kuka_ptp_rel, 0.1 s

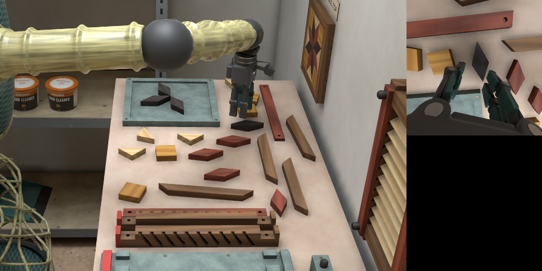R joints 100 20 68 82 103 73 -94, 834 11 63, -1 0 -100, -47 -88 0, 48. Torso joints 585. Base. Camera 407 -1704 1005, 16 85 -51, 99 -16 4

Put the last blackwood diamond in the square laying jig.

PTP_REL {A1 -0.29, A2 0.17, A3 -0.05, A4 -0.71, A5 -0.07, A6 -0.03, A7 -1.62}
